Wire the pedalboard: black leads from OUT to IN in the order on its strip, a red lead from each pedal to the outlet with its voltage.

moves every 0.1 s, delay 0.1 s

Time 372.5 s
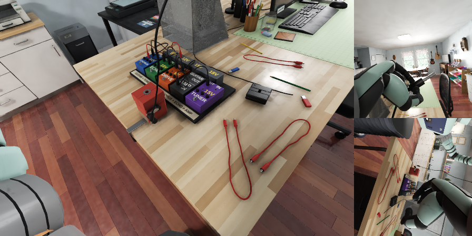C550 R615555257513565575401500517014t514521590i514558592m505537562e605524155 L515477307582557504468551420003t515473591i516452591m506462553e409504302 E528538

L490515485
L491514487t501483492i504517485
L493511491
L496509494
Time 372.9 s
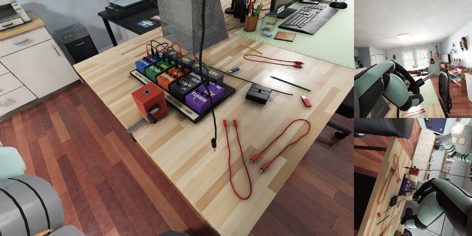C550 R616555257513564575401500517014t514521590i514558592m505537562e605524155 L512483302582557504468551420003t515473591i516452591m506462553e405506301 E528538

L497507496
L498506498
L499505499
L499505499
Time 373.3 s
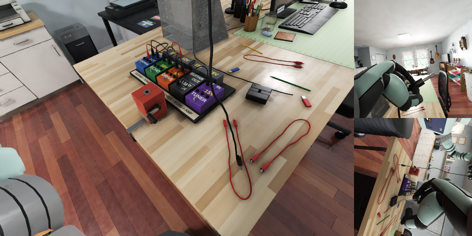C550 R616555257513565575401500517014t514521590i514558592m505537562e605524155 L511487300582557503468551420003t515473590i516452591m506462553e403507300 E528538

L499506499
L498505500
L498505500
L499506499
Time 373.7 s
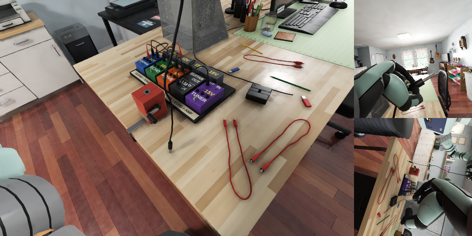C550 R616555257513565575401500517014t514521590i514558592m505537562e605524155 L511490301582558503467551420003t515473590i516452591m506462553e402508300 E528538

L499506499
L499505499
L499505499
L499506500
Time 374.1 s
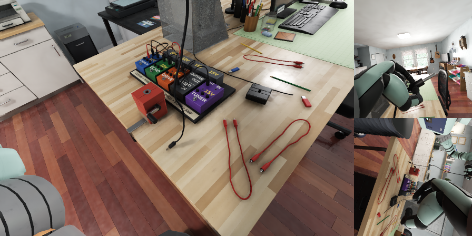C550 R616555257513565575401500517014t514521590i514558592m505537562e605524155 L511493301582558503467551420003t515473590i516452591m506462553e402509300 E528538

L501510504
L504515508
L507519513
L510523517
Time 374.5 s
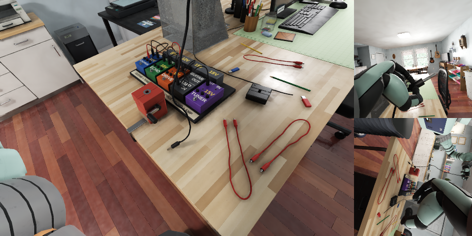C550 R616555257513564575401500517014t514521590i514558592m505537562e605524155 L512498303582558503467551420003t515473590i516452591m506462553e401511301 E528538

L512526519
L513527519
L512527519e508508510
L512527520e508508510
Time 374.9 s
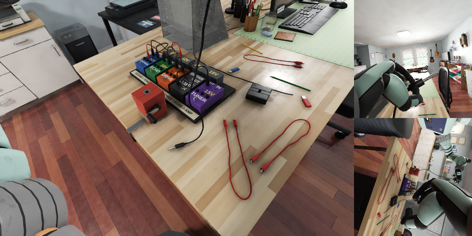C550 R616555257513565575401500517014t514521590i514558592m505537562e605524155 L519512312582558503467551420003t514473590i516452591m506462553e404515306 E528538

L512527520
L512526520
L511524518
L509520515
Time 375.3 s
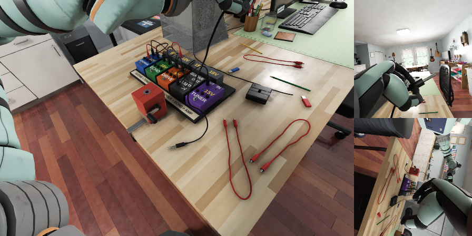C550 R615555257513565575401500517014t514521590i514558592m505537562e605524155 L525524321582558503467551420003t514473590i516452591m506462553e409520311 E528538

L506513510
L503508506
hold
L499499500
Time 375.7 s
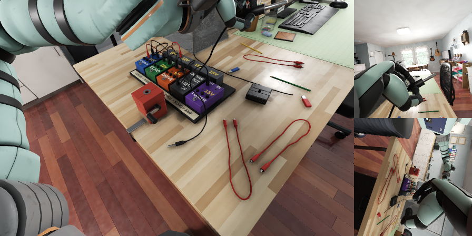C550 R615555257513565575401500517014t514521590i514558592m505537562e605524155 L528530325582558503467551420003t514473590i516452591m506462553e410523313 E528538

hold
hold
hold
hold
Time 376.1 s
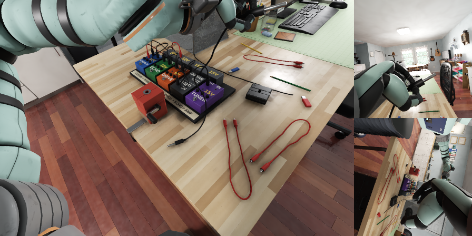C550 R615555257513564575401500517014t514521590i514558592m505537562e605524155 L528530325582558503467551420003t514473590i516452591m506462553e411523313 E528538

L499498499
hold
hold
L499498500
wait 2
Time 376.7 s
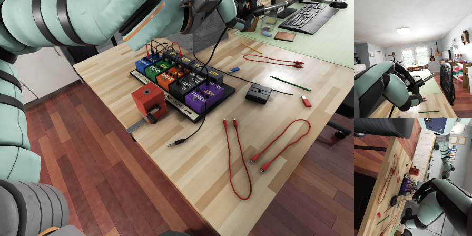C550 R615555257513564575401500517014t514521590i514558592m505537562e605524155 L528530325582558503467551420003t514473590i516452591m506462553e411523313 E528538

hold
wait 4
L498498500498501499500
L498498502495502497500
L498497505490503494500
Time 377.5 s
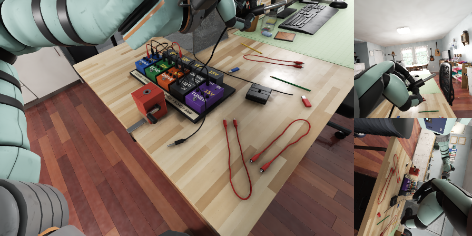C550 R615555257513564575401500517014t514521590i514558592m505537562e605524155 L528529326583556500467548419003t514473590i516452591m506462553e410524313 E528538

L498497507485504492500
L497497509481505491500
L497496510479506490500
L497497511477506491500
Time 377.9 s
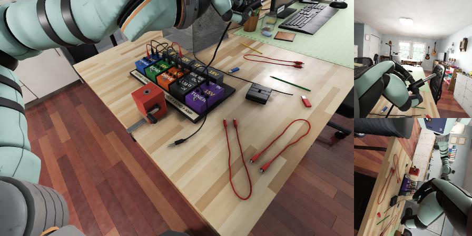C550 R615555257513565575401500517014t514521590i514558592m505537562e605524155 L528528329588545483466532411003t514473590i516452591m506462553e408526313 E528538

L498498511476505492500e499499499
L498499511475504493500e501496499
L498499510475503494500e501498500
L498499509475502495500e502502502
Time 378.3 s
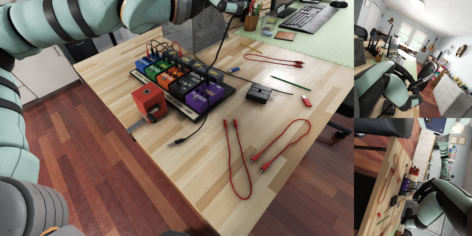C550 R615555257513565575401500517014t514521590i514558592m505537562e605524155 L527527333590524463462502408003t514473590i516452591m506462553e407526312 E528538

L497501509475501496500
L497502509475500497500
L498503509474500499500
L498503509474499499500
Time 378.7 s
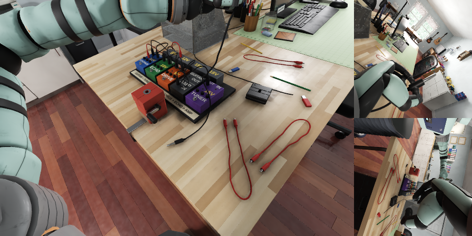C550 R615555257513564575401500517014t514521590i514558592m505537562e605524155 L526528338590503457460469414003t514473590i516452591m506462553e408529314 E528538

L498504508475498499500
L498504507475497500500
L498504507475496501500
L498505508474495502500t503483492
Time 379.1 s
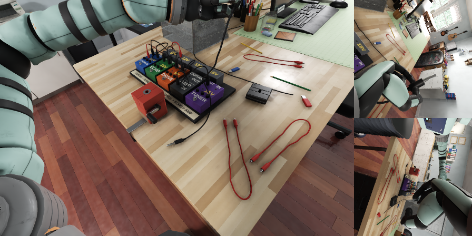C550 R615555257513565575401500517014t514521590i514558592m505537562e605524155 L526530342592487462463438431003t514473590i516452591m506462553e409532315 E528538

L498506508475495502500
L498506507475494502500
L498507507475493503500
L498507507475492503500e504494500
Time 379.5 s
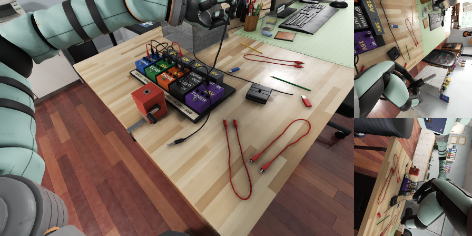C550 R615555257513565575401500517014t514521590i514558592m505537562e605524154 L526533347595478480471412461003t514473590i516452591m506462553e410531316 E528538

L498508507476492502500e504494500
L498508506476491502500
L498509506476490503500
L498509507477490502500
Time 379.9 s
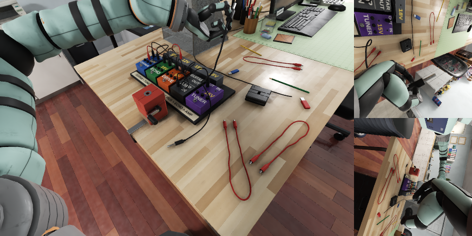C549 R616557257513564575401500517014t514521590i514558592m505537562e606524155 L526538351597477499477403490003t514473590i516452591m506462553e411530316 E528538

L498509506477490502500
L498509506477489502500
L498509505477488501500
L498510505478487501500
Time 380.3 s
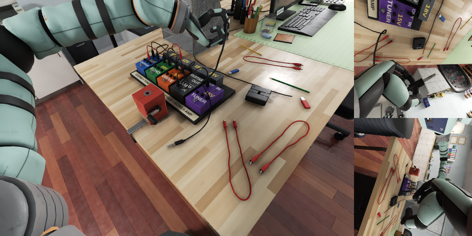C549 R616556257513565575401500517014t514521590i514558592m505537562e605524155 L525543355596483522479404521003t514473590i516452591m506462553e413529316 E528538

L499509505480488501500
L499504503487493500500
L499500500
L499499499
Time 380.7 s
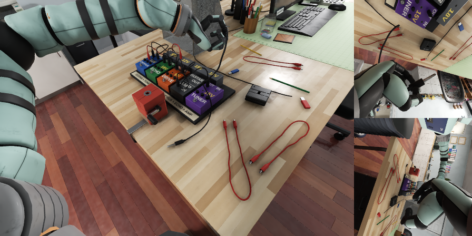C549 R616556257513565575401500517014t514521590i514558592m505537562e605524155 L525547357592492538475412540003t514473590i516452591m506462553e414527317 E528538

hold
hold
L499504502491494499500
L499509505482488499500
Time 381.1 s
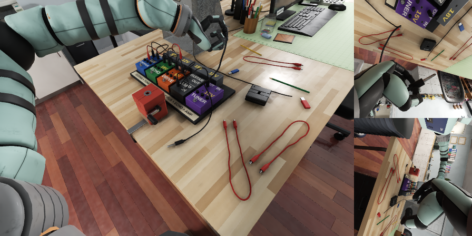C549 R616556257513564575401500517014t514521590i514558592m505537562e605524155 L525547358592492539475413541003t514473590i516452591m506462553e414527317 E528538

L500511506479486499500
L500511505479485498500
L499511505479485498500
L499512505479485497500e508495501
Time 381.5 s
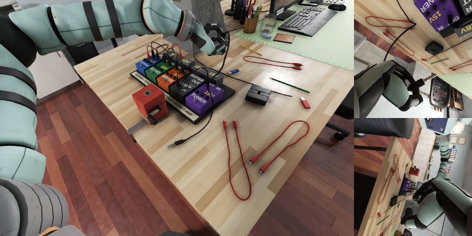C549 R616556257513565575401500517014t514521590i514558592m505537562e605524155 L525553361581506559461430560003t515473590i516452591m506462553e416526317 E528538

L499512506480484496500e509494501
L500513506480484496500e509494501
L500511505481484495500
L499513505481483494500
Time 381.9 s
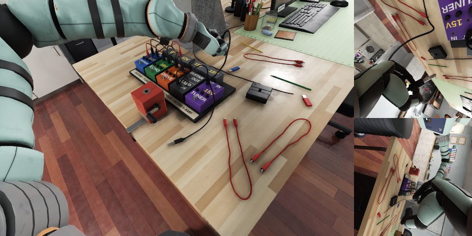C550 R615554256513565575401500517014t514521590i514558592m505537562e605524154 L524559364565522572442453567003t515473590i516452591m506462553e418521316 E528538

L499513505482483494500
L500513506482483493500
L500514506482483492500
L499516506483483492500
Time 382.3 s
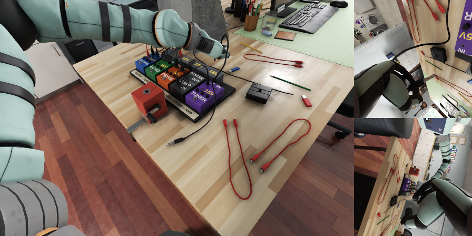C550 R615555256513565575401500517014t514521590i514558592m505537562e605524154 L524567367547540579420481557003t515473590i516452591m506462553e424517316 E528538

L499518505486485493500t502481489i503516490
L499519504489487494500
L499520502493491496500
L500519500496495498500t503481489i504518488
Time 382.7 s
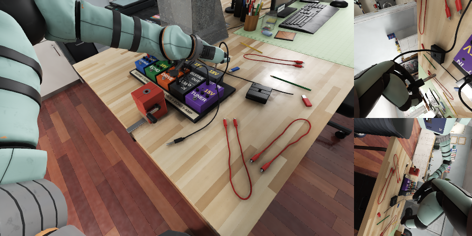C550 R615555256513564575401500517014t514521590i514558592m505537562e605524154 L524576370535550579409498542003t514472590i516452592m506462553e429517318 E528538

L499514500
L499509500
L499503499
hold
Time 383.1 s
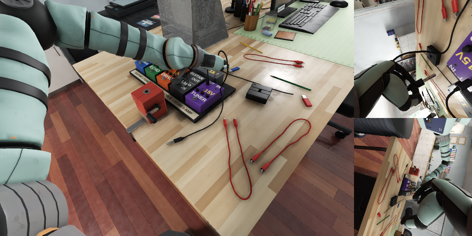C550 R615555256513565575401500517014t514521590i514558592m505537562e605524154 L524581370534551579409499540003t514472590i515452592m506462553e430520319 E528538

hold
hold
L499502499
L499507499
L499513500
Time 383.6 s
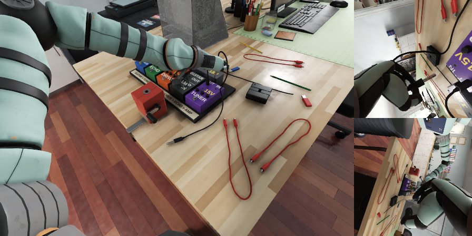C550 R615555256513564575401500517014t514521590i514558592m505537562e605524154 L524582370534551579409499541003t514472590i515452592m506462553e430520319 E528538

L498517500
L498517500499500499500
L499514500
L499509499
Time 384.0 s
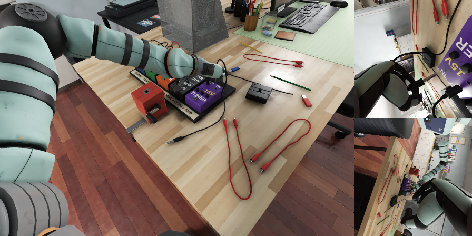C550 R615555256513565575401500517014t514521590i514558592m505537562e605524154 L524589370535552578409499541003t514472590i515452592m506462553e430526321 E528538

L499505498
hold
L499499499
hold
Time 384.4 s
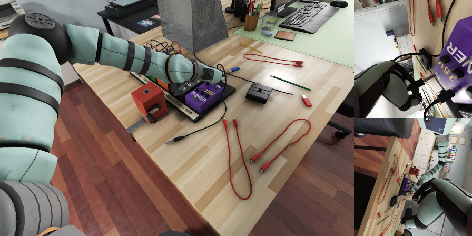C550 R615555256513564575401500517014t514521590i514558592m505537562e605524154 L524592370535552578409500541003t514472590i515452592m506462553e430529322 E528538

hold
L499502500501500501500
L500505500
L501504501
L502503502
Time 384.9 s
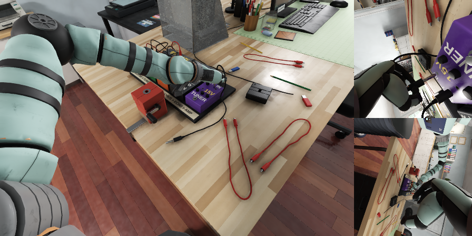C550 R615555256513564575401500517014t514521590i514558592m505537562e605524154 L524594370534551579409499541003t514472590i515452592m506462553e431530322 E528538

L503502502
L503502501
L502502500
L500501499
